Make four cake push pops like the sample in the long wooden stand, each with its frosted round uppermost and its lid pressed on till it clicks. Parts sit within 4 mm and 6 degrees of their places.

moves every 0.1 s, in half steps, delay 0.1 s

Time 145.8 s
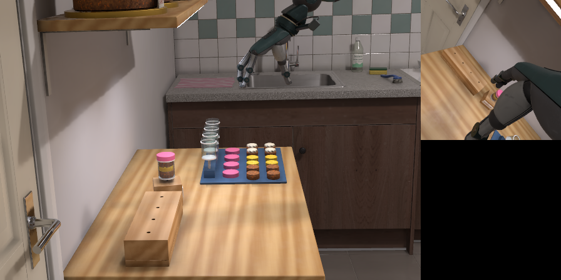C516 R534571643500600499401500485096t515488623i521606624m504606625e648502665

hold
B504500503
B514500511
B528501522
B541501532
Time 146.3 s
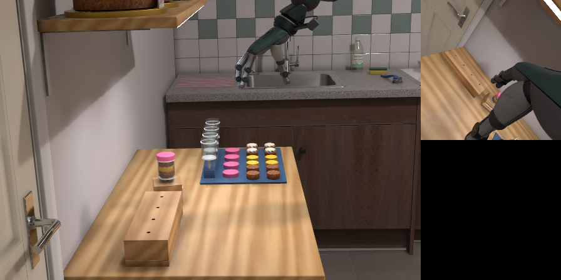C516 R532570639500600499401500483096t515488623i521606624m504606625e646502664

R495504495 B551502538
B558502543
B560502545
B558502544
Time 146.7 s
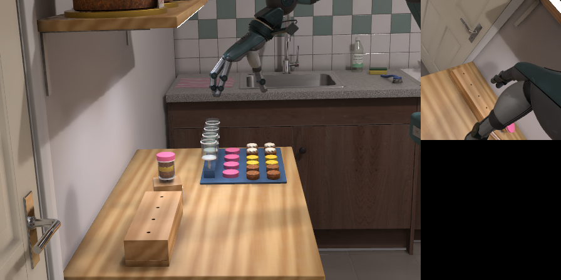C516 R514570613500600499404500471096t515488623i521606624m504606625e626502653

B554502542
B546502536
B534501527
B522501516
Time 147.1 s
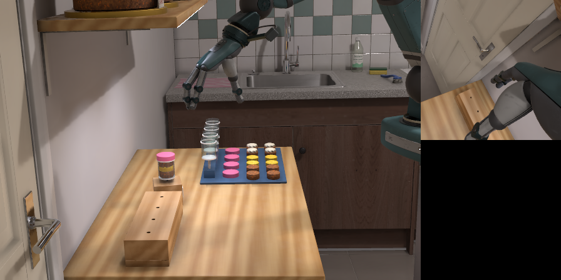C516 R500571586501600500409500460096t515488623i521606624m504606625e606502639

R504496506
hold
hold
hold
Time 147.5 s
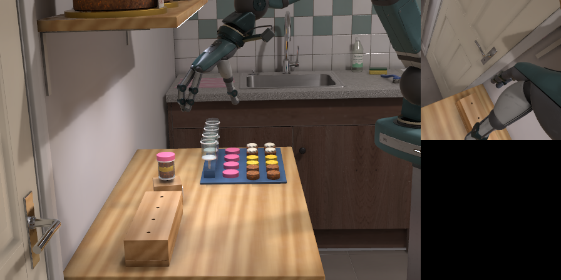C516 R499570583500600500409500458096t515488623i521606624m504606625e602502635

hold
hold
hold
R502496520500502500500t500506501i500494501m500493500
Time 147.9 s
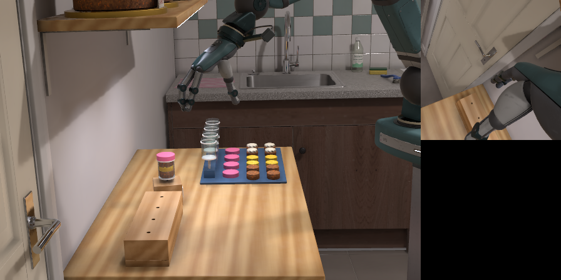C516 R499570583500600500409500458096t515488623i521606624m504606625e602502635

R505496542500506500500t500512501i500488501m500488500
R507506568500510500500i500486501m500488500
R509518590500514500500t500513500i500488500m500488500
R509526602500516500500t500511500i500490500m500488500
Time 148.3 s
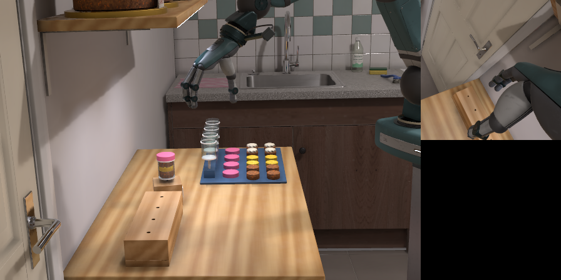C516 R500571594500600500407500464079t515499624i521593626m504595625e605500639

R511528606500518500500t500512501m500496500
R512528608500520500500t500505500i500497500m500497500
R510530610500520500500t500512500i500494500m500496500
R510530610502520500500t501525496i500484499m500490499
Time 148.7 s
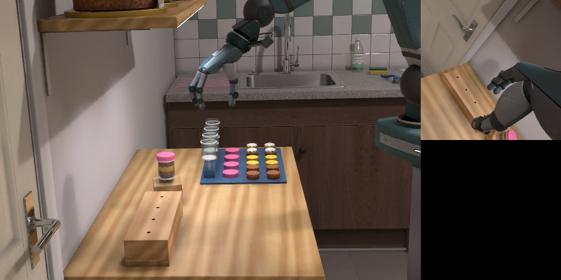C516 R502577616500600499403499478060t515510625i521585626m504587625e611497645

R510528612502520498500t500504500i500496500m500498500
R510528612502522498500t500491500i500505500
R512530610500522500500
R512530612500522500500
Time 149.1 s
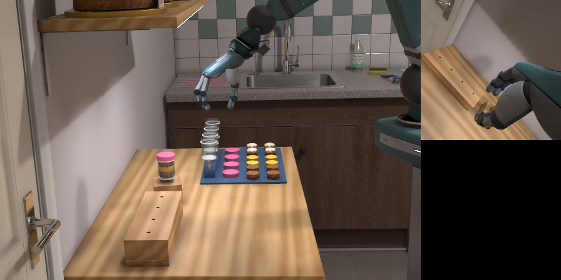C516 R504584639500600500400500494051t515516624i521581626m504584625e613496650

R512528612502522500500
R512530612500522500500t500498500
R510530612500524500500
R512528612500524500500
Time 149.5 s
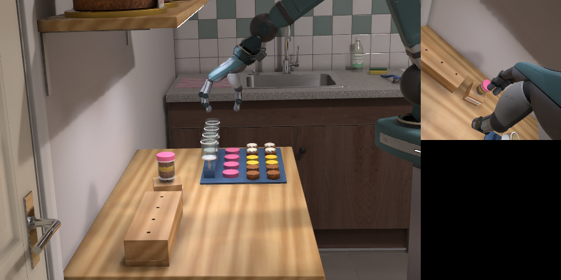C516 R507590662500600500401500511059t515510624i521584626m504584625e613496654

R512528612502522500500
R512530612502522500500
R512530612502522500500
R512528612502522500500
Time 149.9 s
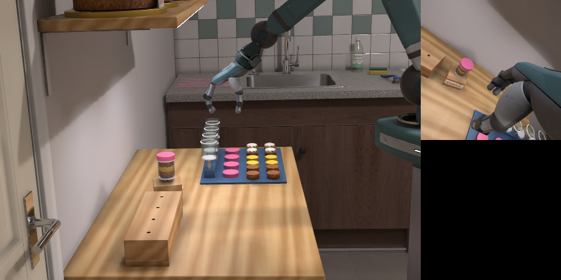C516 R509597685500600500404500528060t515509624i521584626m504584625e610497660

R514528612500522500500
R514528610500522500500
R511528604502520500500
R511524586502514500500
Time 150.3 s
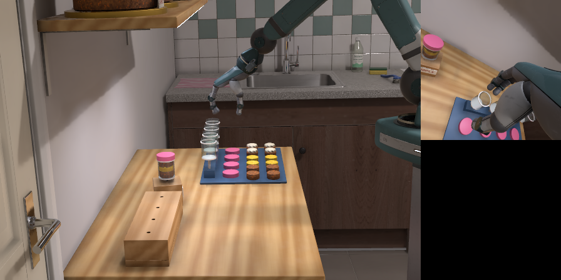C516 R511603709500600499410500544060t515509624i521584626m504584625e605500667

R509516564502510500500
R507508536
R504502514500502500500
hold
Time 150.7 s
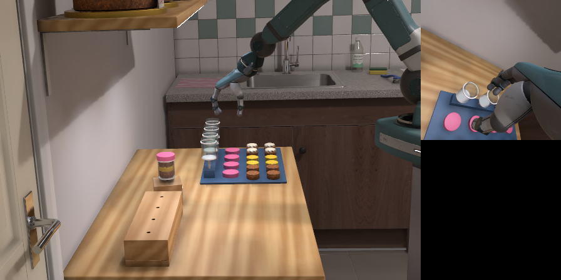C516 R512606720500600500413500549060t515509624i521584626m504584625e602503673

hold
R482518504
R464536509500498502500
R454546511500496500500
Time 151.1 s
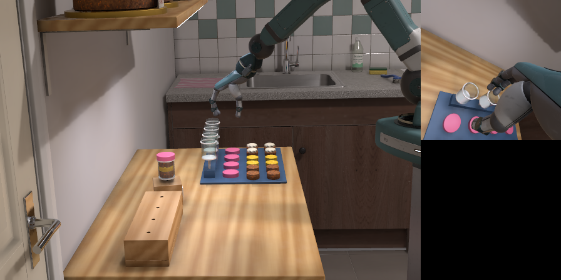C516 R510609720500600500413500549060t515509624i521584626m504584625e600504674

R452548511500496500500
R452546509
R454548509500498502500
R466556506
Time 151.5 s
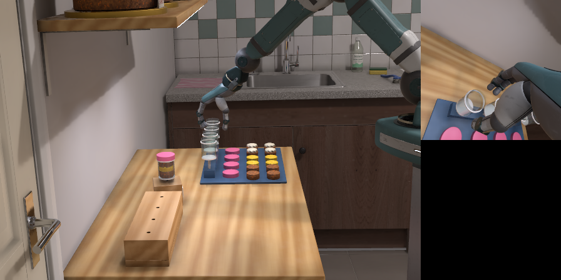C516 R499619723500600500412500547060t515509624i521584626m504584625e590512678

R478562504
R490556502
R498544500
R500524498
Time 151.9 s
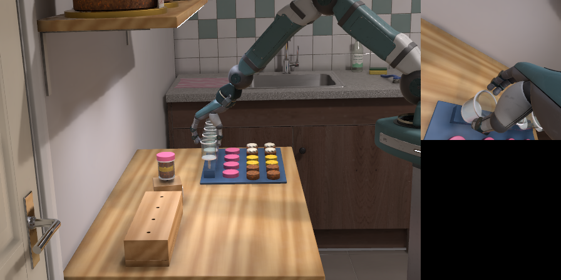C516 R495631724500600500412500547060t515509624i521584626m504584625e582520682

R500508498
hold
Rt500506500i500494500m500494500
Rt500512500i500488500m500488500
Rt500503500i500496500m500495500
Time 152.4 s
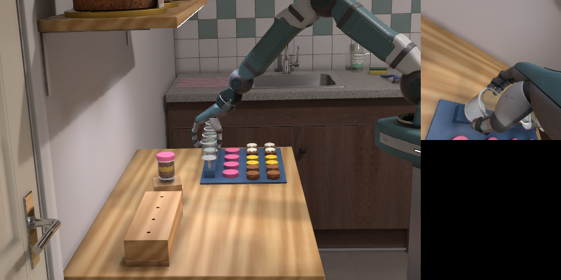C516 R495634723500600500412500547058t515510624i521583626m504583625e581522683

Rt500505500i500498500
Rt500508499i500496499m500499499
Rm500497499
hold
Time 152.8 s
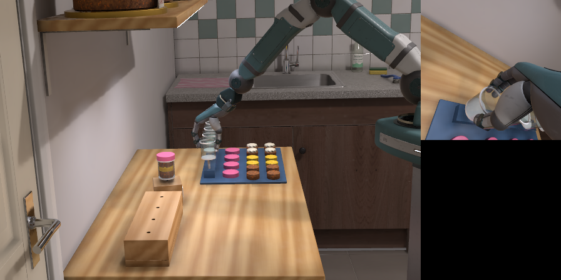C516 R495634723500600500412500547044t515518624i521577625m504577625e581522683

Rt501507499i500495499m500497500
hold
hold
R500474500502498500500
R500448498
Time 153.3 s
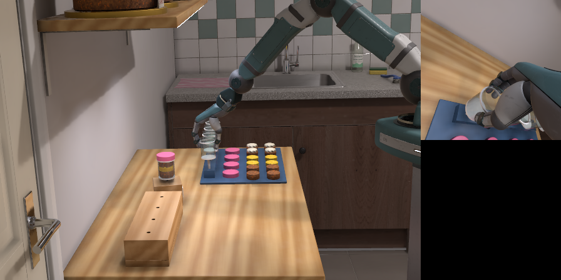C516 R495633723500600500412500547041t515519624i521575625m504576625e581522683

R498442478500496500500
R493450454500492498500
R489466426500488498500
R487480404500484500500
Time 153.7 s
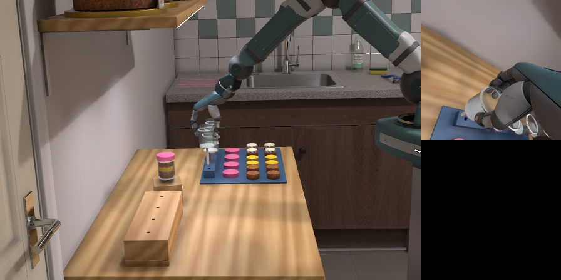C516 R494622717500600501409500542041t515519624i521575625m504576625e585516678

R483486394500482500500
R480486392500480500500
R480488392500480500500
R478488390498480500500
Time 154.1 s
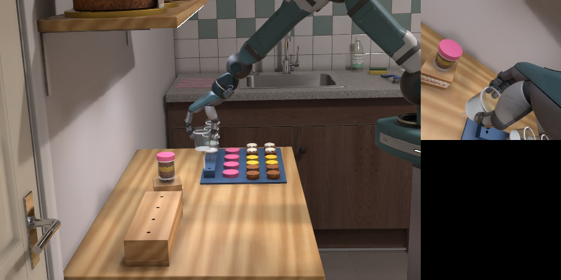C516 R491618694500600501404499529041t515519624i521575625m504576625e586512670

R476490390498480498500
R474490392500480500500
R474490392500480500500
R474488390498480500500
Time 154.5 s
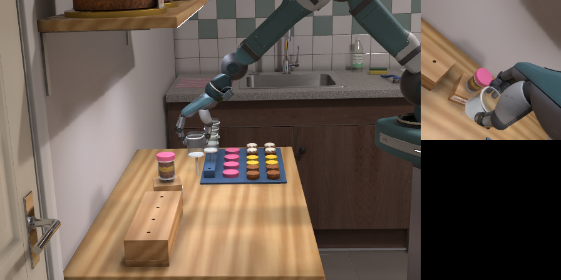C516 R486616671500600501401500514041t515519624i521575625m504576625e585511661

R472490392498482500500
R470492392500482500500
R470494392500480500500
R470496392500482500500
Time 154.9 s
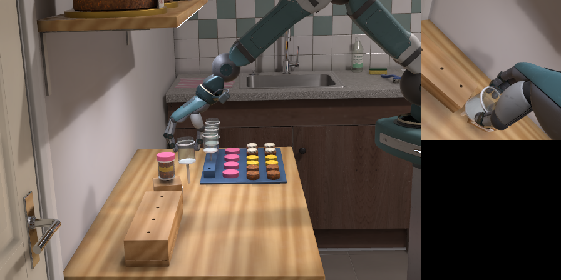C516 R480614649500600501400500499041t515519624i521575625m504576625e583512653

R468498392498482502500
R466498392500482502500
R467498394500484500500
R467496394498484500500
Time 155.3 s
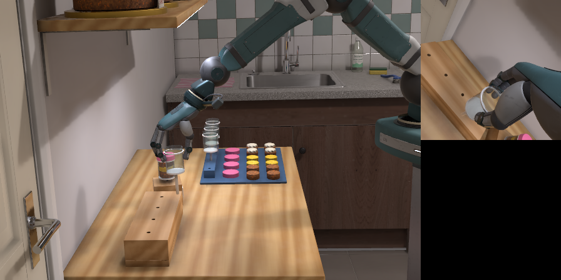C516 R473613626500600501401500485041t515519624i521575625m504576625e578517645

R465496396500484500500
R465498398500486502500
R463498399498486502500
R465498404498488500500
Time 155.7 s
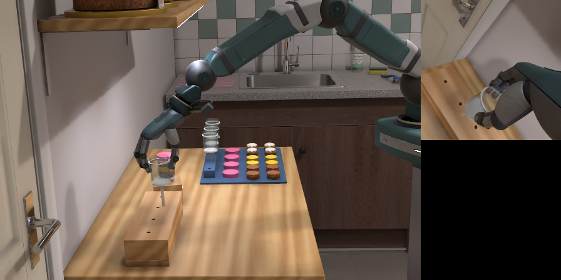C516 R466613603500600501403500474041t515519624i521575625m504576625e572525636

R471498420500490500500
R477498442500492502500
R490498468
hold
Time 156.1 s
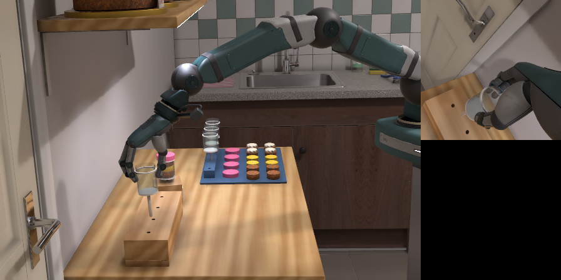C516 R460613588500600501406500467041t515519624i521575625m504576625e567536629

hold
hold
R496510486500498500500
R494520472
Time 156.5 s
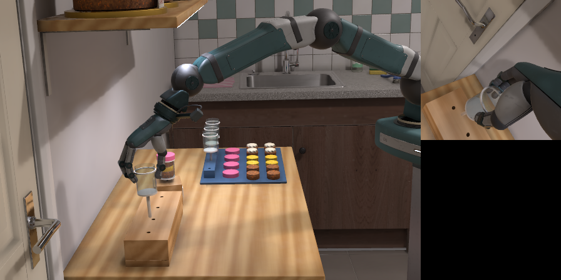C516 R460613588500600500406500467041t515519624i521575625m504576625e567537628

R496524470500496500500
R498518476
R500510488
hold
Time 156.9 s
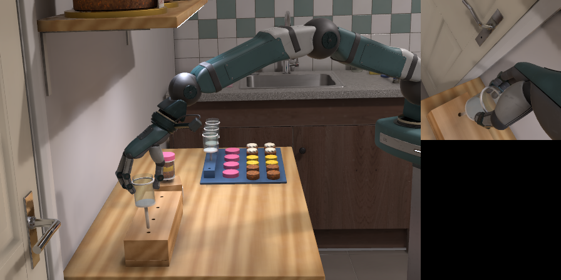C516 R459617582500600500406500465041t515519624i521575625m504576625e565542625

R500500498
hold
R500500500500500500500
hold
R502502500
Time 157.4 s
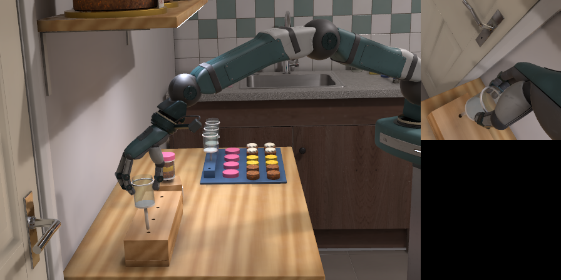C516 R459617581500600500406500465041t515519624i521575625m504576625e565543625

R502506500
R500508500
R500508500t500507499m500497499
R500508500
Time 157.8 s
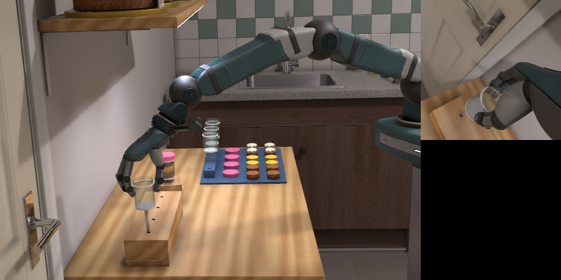C516 R459619581500600500406500465041t515519624i521575625m504576625e565543625

R500510500
R500508500
R500504500
hold
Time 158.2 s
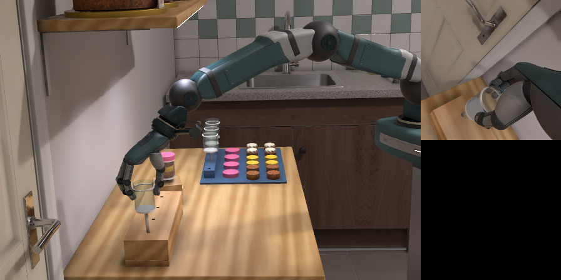C516 R459620581500600500406500465041t515519624i521575625m504575625e565544625

hold
R500514500
R502530500
R502536500
R502534498
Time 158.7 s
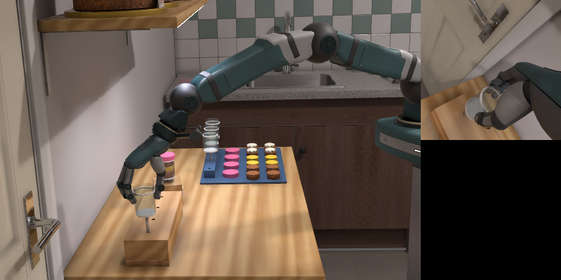C516 R459624581500600500406500465041t515519624i521575625m504575625e564545625

R504534498
R504530500t500505499i499497500
R502518500t500502500i500499500m500499500
Rt500499500i500501500m500501500
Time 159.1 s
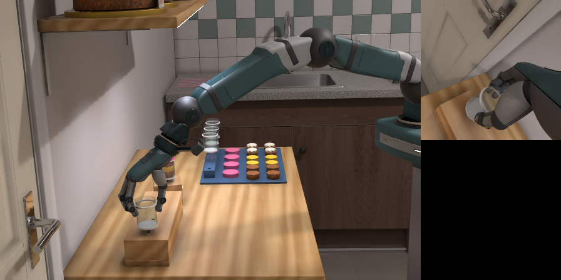C516 R460631581500600500406500465041t515519624i521575625m504575625e563548624

Rt500497500i500503500m500504500
Rt500495500i500505500m500506500
Rt500490500i500509500m500509500
Rt500492500i500506500m500506500
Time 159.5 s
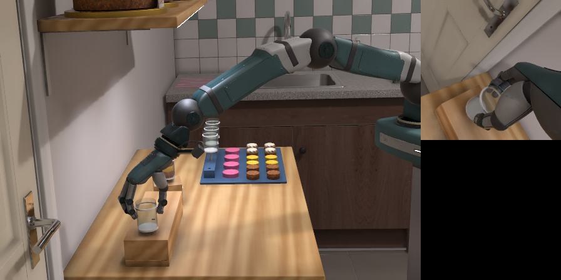C516 R460632581500600500406500465047t515516624i521578625m504579625e563548624

Rt500495500
hold
hold
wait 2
R500472500
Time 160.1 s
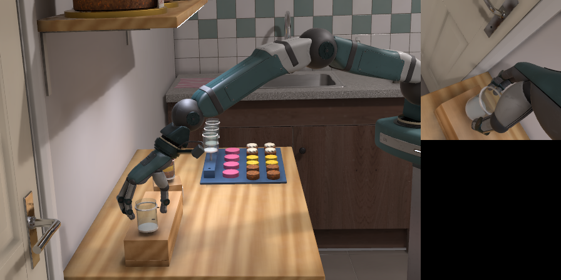C516 R460632581500600500406500465060t515509624i521584625m504584625e563548624

R500444502
R504436516
R509446536500504500500
R515466566500510500500
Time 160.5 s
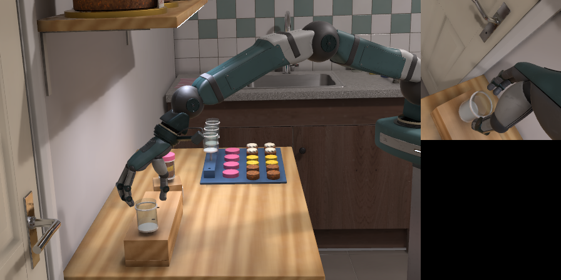C516 R460622582500600500406500465060t515509624i521584625m504584625e565543625

R521484594500512500500
R526494608500514500500
R526498612500516498500
R526500610500516498500
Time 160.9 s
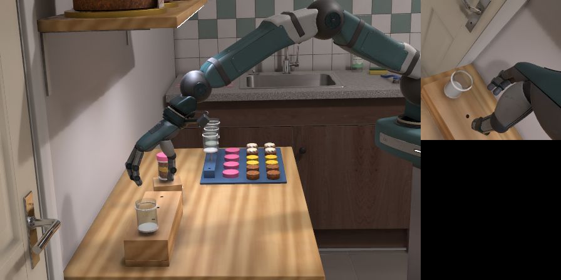C516 R464618601499600500404499473060t515509624i521584625m504584625e570530633

R526498610500516498500
R524498612500516500500
R524498614500518500500
R524498612500518498500
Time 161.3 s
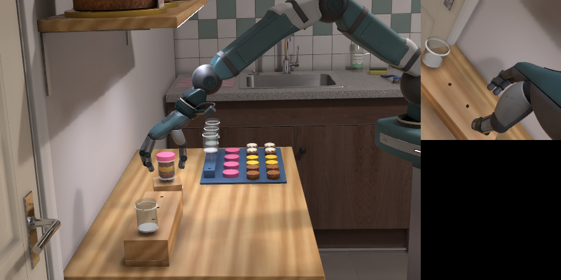C516 R470617624499600500401499486060t515509624i521584625m504584625e574521643

R526498612502518498500
R526498614502518500500
R526498614500518500500
R526500612500520498500
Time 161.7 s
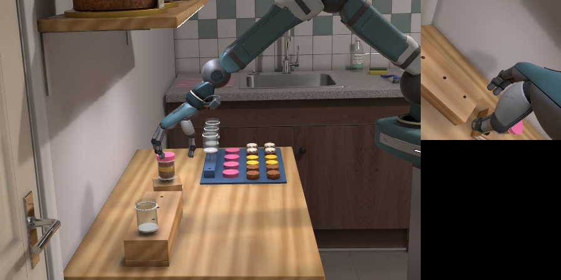C516 R475617648500600500400500500060t515509624i521584625m504584625e578516652

R526500612500520500500
R526500614500520500500
R526500614500520500500
R526500614502520500500
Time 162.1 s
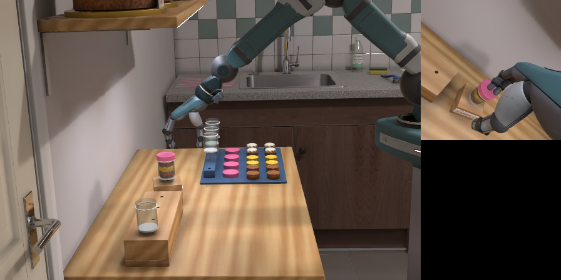C516 R480617672500600500401500515060t515509624i521584625m504584625e581514661

R526502614502520500500
R526504612500520498500
R528506612500520498500
R528506614502520500500
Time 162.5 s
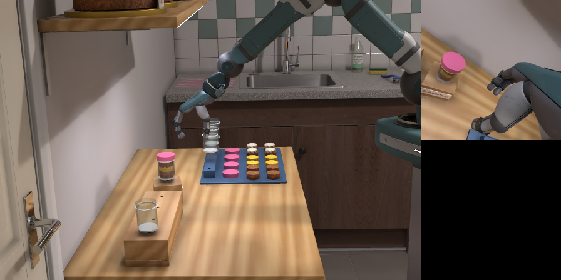C516 R485617696500600500405500530060t515509624i521584625m504584625e583514669

R528506612502518500500
R528506612500518500500
R528506612500520500500
R528508610500518500500
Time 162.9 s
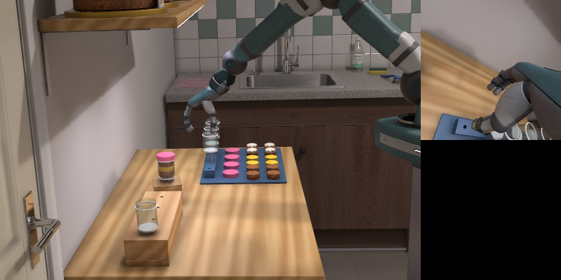C516 R491619720500600500410500544060t515509624i521584625m504584625e584517679

R525506604502516500500
R519506580502512500500
R515506556500508500500
R508506530500506500500
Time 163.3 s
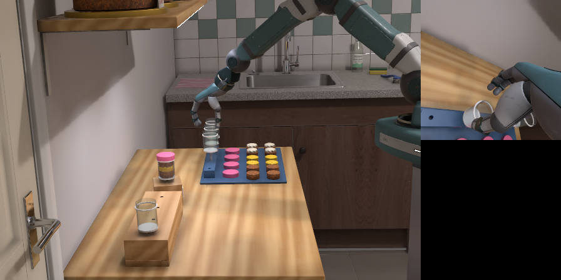C516 R495620741500600500416500554060t515509624i521584625m504584625e584521687

R504502510
hold
hold
R500526500
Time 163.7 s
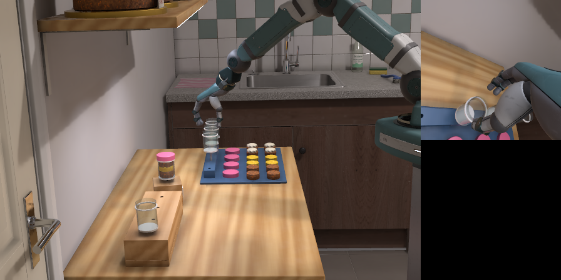C516 R496621744500600500417501556060t515509624i521584625m504584625e584522689

R500554500
R500560500
R500550500
R502528498
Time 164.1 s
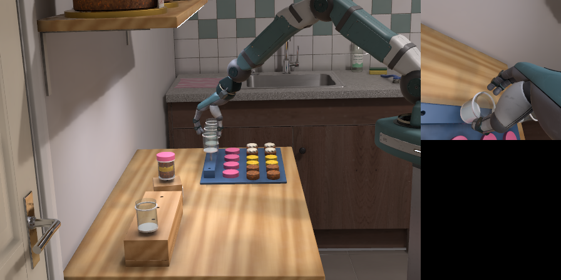C516 R496630745501600500417501556060t515509624i521584625m504584625e582526691

R500510498
hold
Rt500507500i500494500m500494500
Rt500512500i500488500m500488500
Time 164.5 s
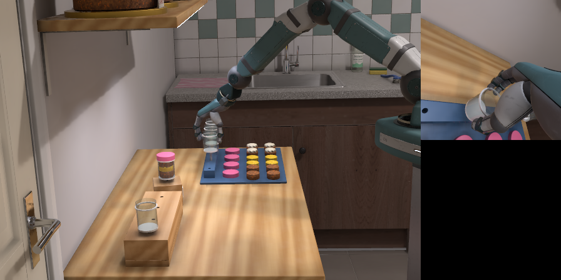C516 R496634744500600500417500556060t515509624i521584625m504584625e581528692

Rt500502500i500499500m500499500
Rt500505500i500497500m500499500
Rt501508499i500496500m500499500
hold
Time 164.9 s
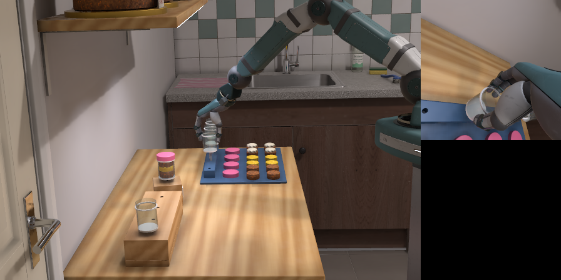C516 R496634744500600500417500556048t515515624i521579625m504579625e581528691

Rt500499500i500500501m500496500
Rt500499500i500499500m500501500
Rt500504500i500496499m500499500
Rt501509499i500494499
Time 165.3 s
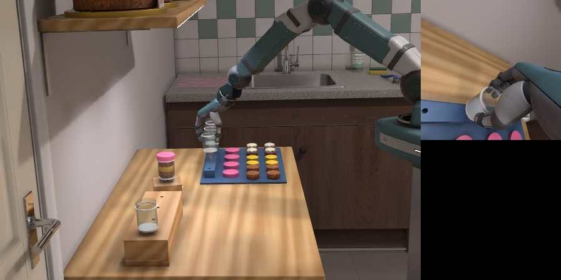C516 R496634744500600500417500556043t515518624i521577626m504576625e581528691

Rm500498500
Rt500509499m500497500
Ri499494499
Rm500497499
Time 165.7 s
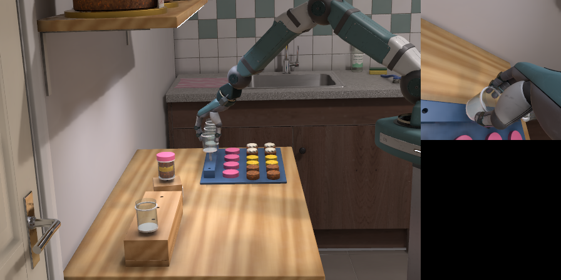C516 R496634744500600500417500556040t515520624i522576626m504576625e581528691

hold
R500496500
R500474500
R500450496
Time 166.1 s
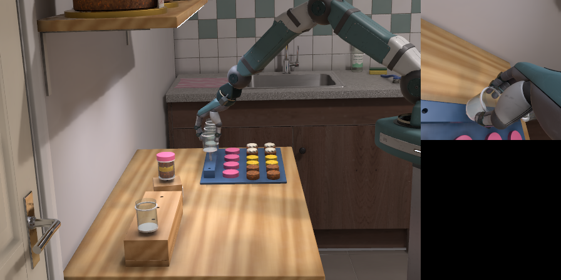C516 R496633744501600500417501556040t515520625i521575625m504576625e581528691

R502444478502496500500
R499452456502492500500
R497468428500490500500
R497482404500486500500
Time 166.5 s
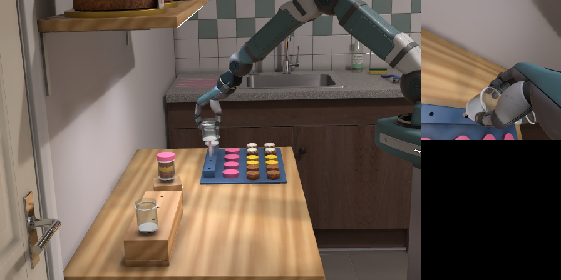C516 R496622738500600501415500553040t515520625i521575625m504576625e584521687

R495490394500484500500
R492492392500482500500
R488492392500482500500
R486492390498482500500
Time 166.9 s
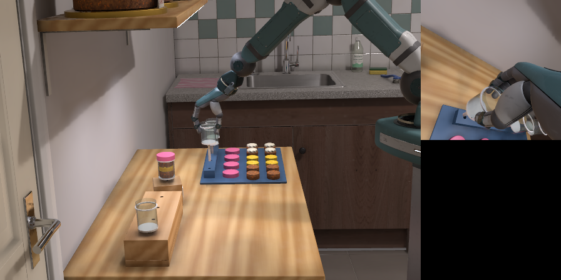C516 R496620715500600501409499542040t515520625i521575625m504576625e587514678

R486492390498482498500
R482490390500480500500
R480492390500480500500
R478492392498480500500
